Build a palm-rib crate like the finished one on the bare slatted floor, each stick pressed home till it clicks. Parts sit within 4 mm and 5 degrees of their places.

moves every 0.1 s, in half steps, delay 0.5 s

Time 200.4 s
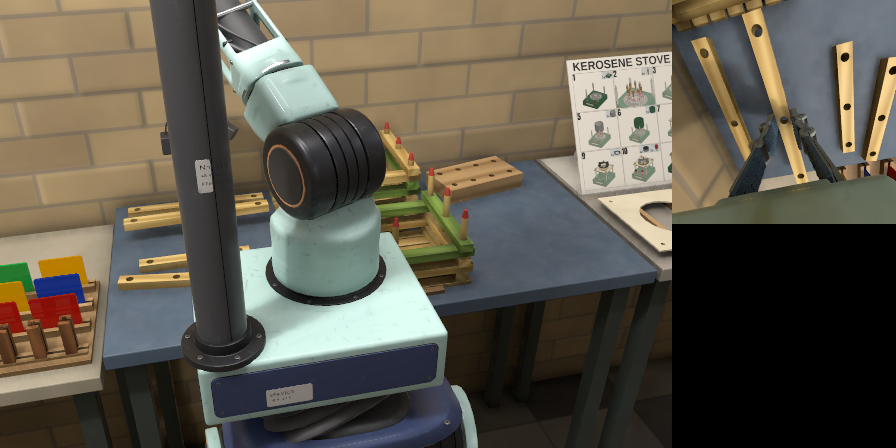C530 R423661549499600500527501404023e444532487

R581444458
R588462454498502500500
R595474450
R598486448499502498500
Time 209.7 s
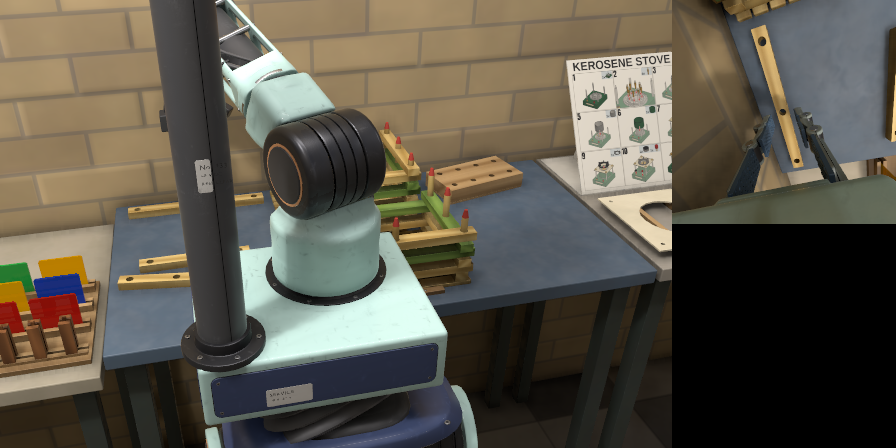C530 R417661572499600504524504403038e443550496

R500516500
hold
R500500500
hold
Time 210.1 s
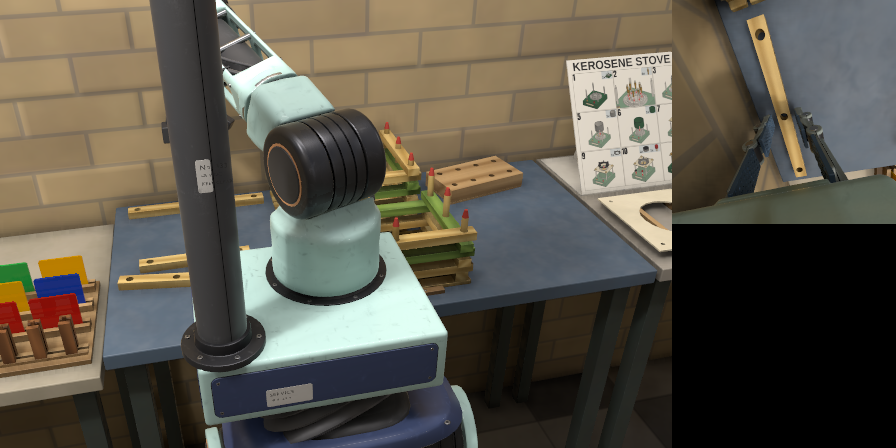C530 R417669573498600504524504403038e443555498

R500500500500500500462
hold
hold
hold
hold
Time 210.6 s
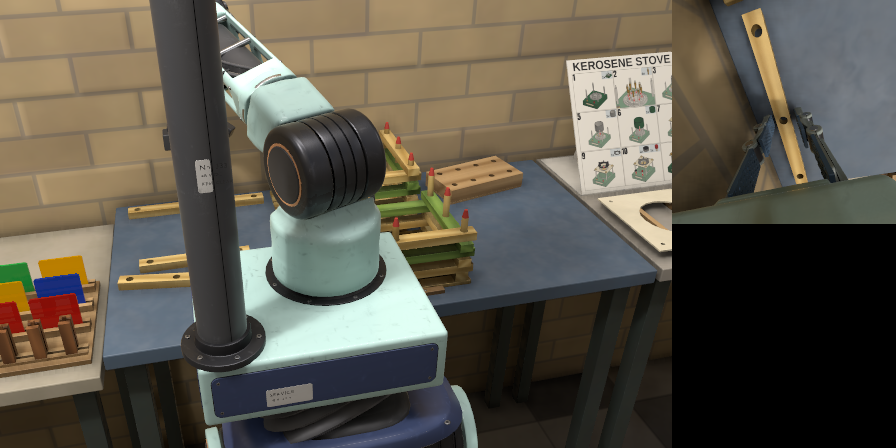C530 R417671573498600504523504403038e443557498

hold
hold
hold
R500474500
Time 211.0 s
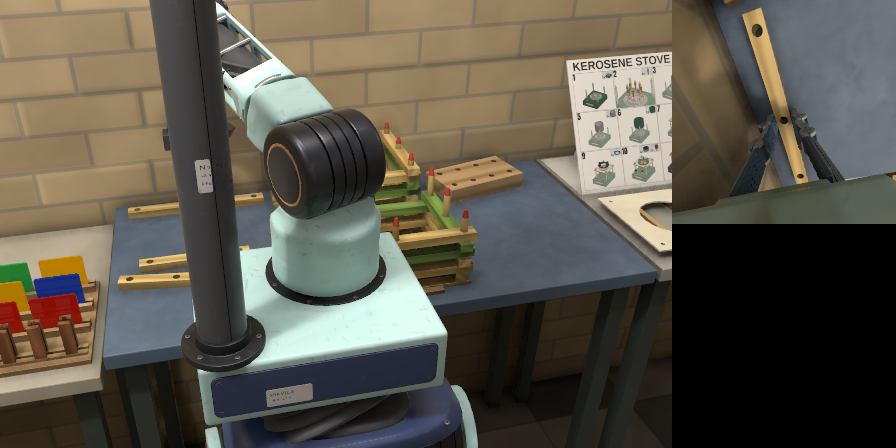C530 R417671573498600504523504403024e443557498

R500444500
R500412500
R502398499
R504390499
R509390496
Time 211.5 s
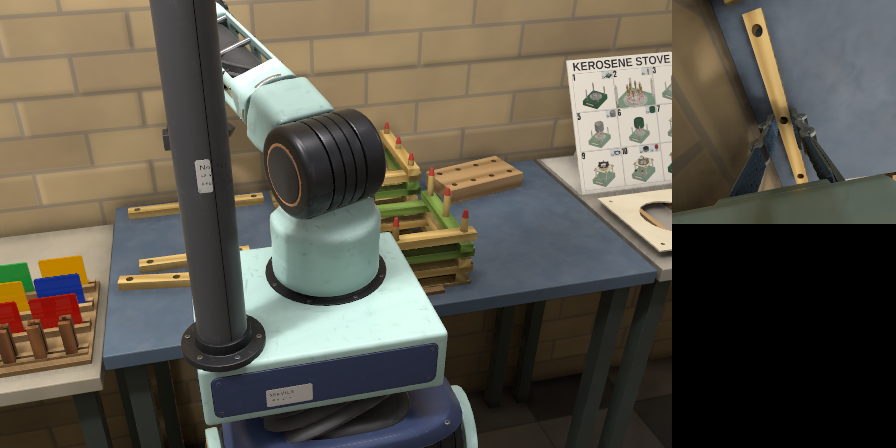C530 R417671573498600504523504403024e443557498

R530400489
R552412480
R577430472
R591452467499502498500
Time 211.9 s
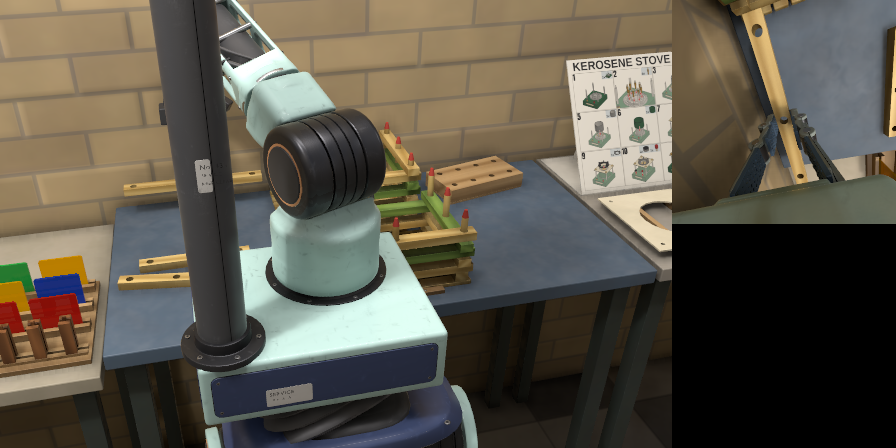C530 R417655573498600504523505403023e444546495

R600470463
R600482461
R602492462
R604498462
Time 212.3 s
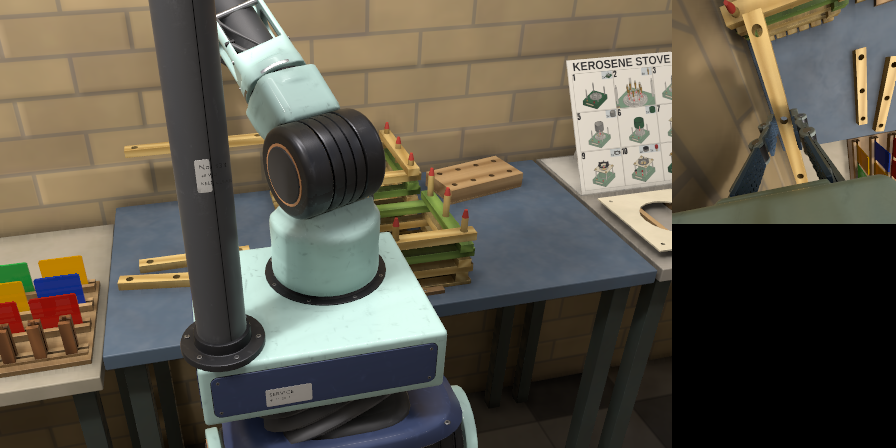C530 R423632571498600505523505403023e449531489

R604502462496500499500
R602506462
R604508462
R605508460
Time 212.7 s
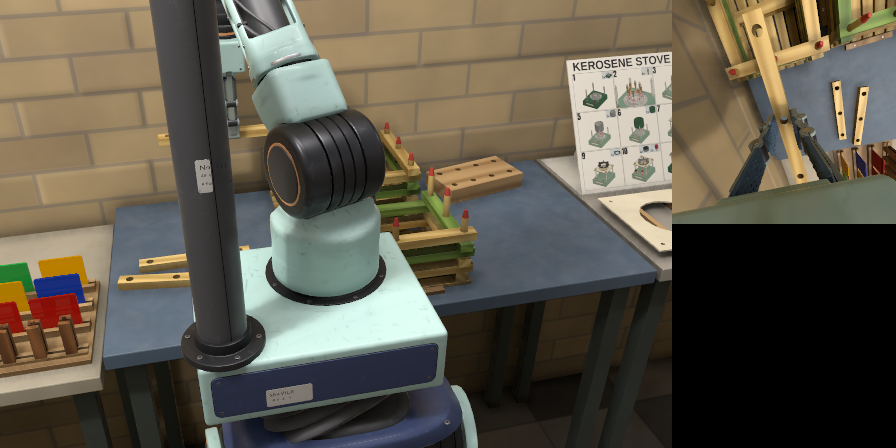C530 R445624562498600504523505403023e458516481

R605508460
R602510462
R604512462499500498500
R600512463
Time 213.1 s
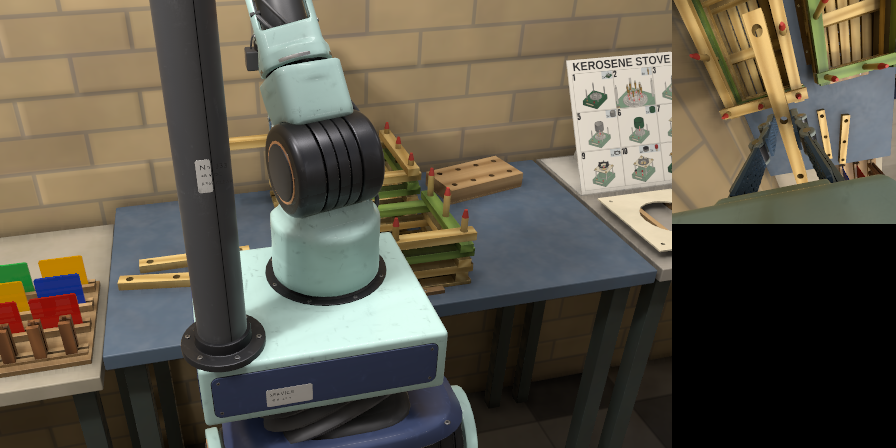C530 R465625555498600503522504403023e469508477

R577514472
R555516479
R528510488
hold
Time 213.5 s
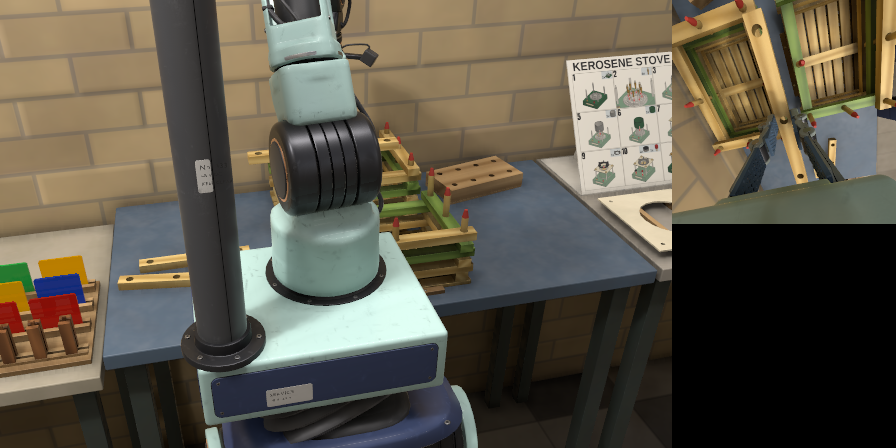C530 R490627545498600503522504403023e478504474

hold
R500500502498500500500
hold
hold
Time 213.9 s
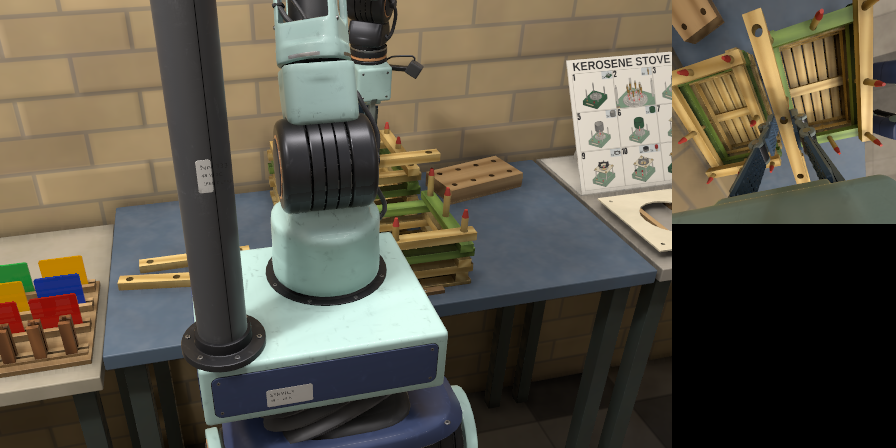C530 R508630538498600503523503403023e485503474

hold
R500508500
R498520500
R498526500500502502500
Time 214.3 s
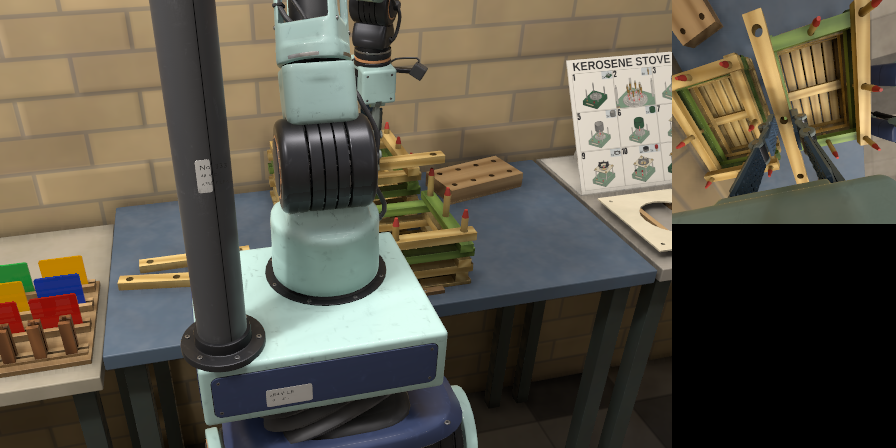C530 R509630538499600502523502403023e485503474

R500528500
R502534500500500500500
R502538500
R500544500
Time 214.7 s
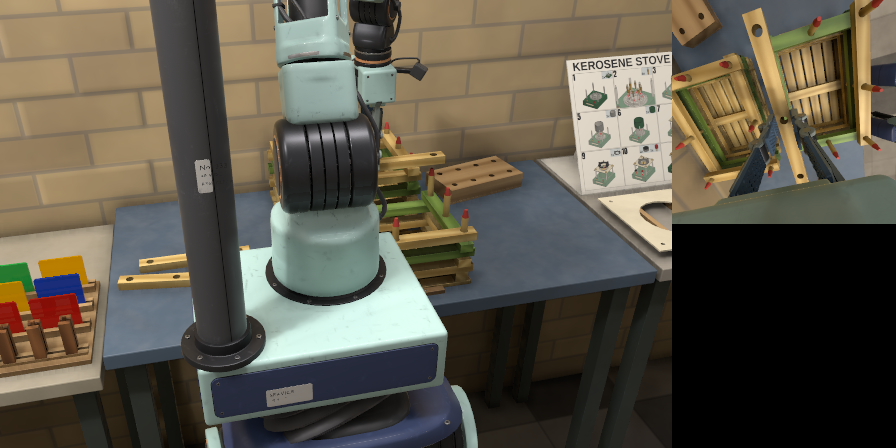C530 R509631538499600502523502403023e486504475

R500544500
R502534500
R502522500
R500510500
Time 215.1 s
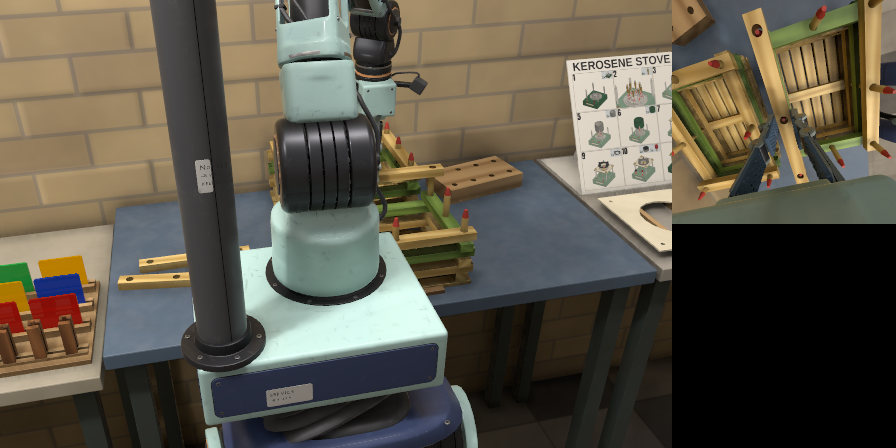C530 R509638538498600501522502402023e486506479

hold
hold
R500502500500500500514
hold
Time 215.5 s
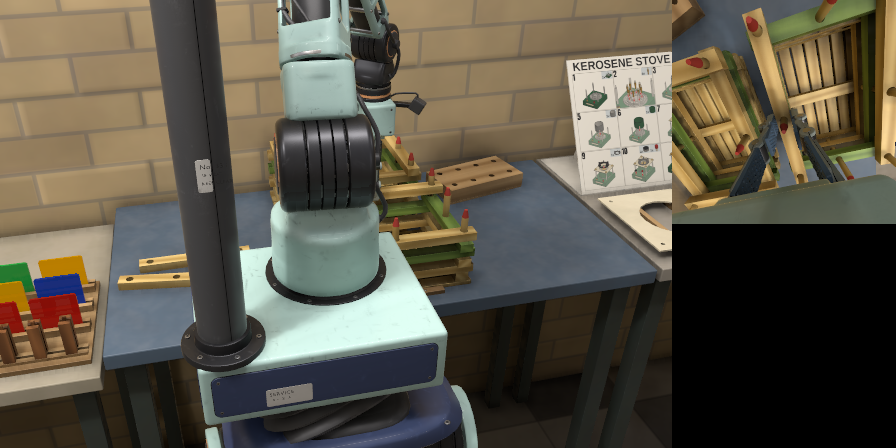C530 R509647538499600501522502402023e487511484

hold
hold
hold
hold
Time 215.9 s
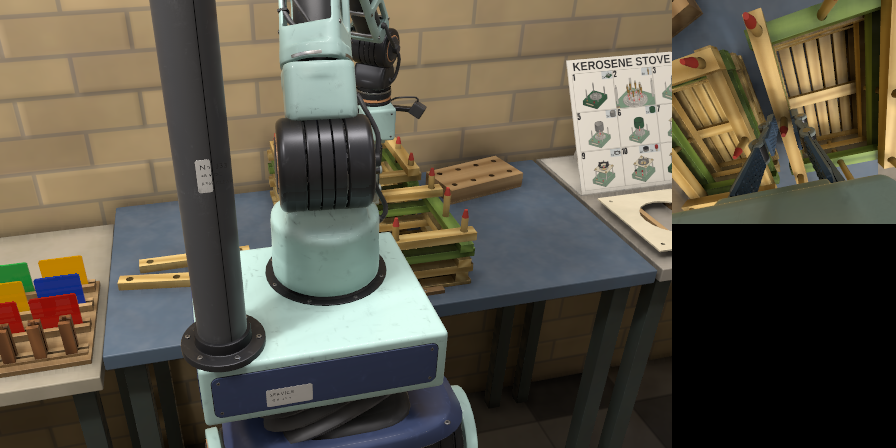C530 R509648538499600502522502402023e487511485

R500486500
R498462500
R486436497
R471416493
R450420487
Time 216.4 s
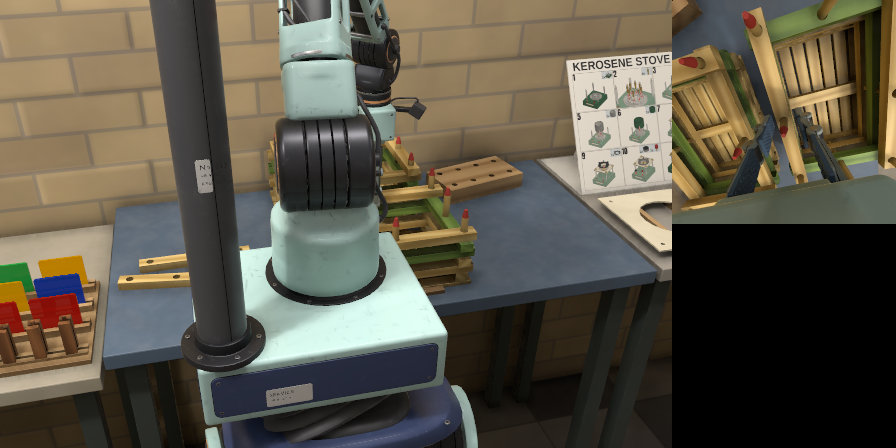C530 R509648538499600502522502402038e487511485

R424442483
R404474480
R398502479
R396522478498500500500
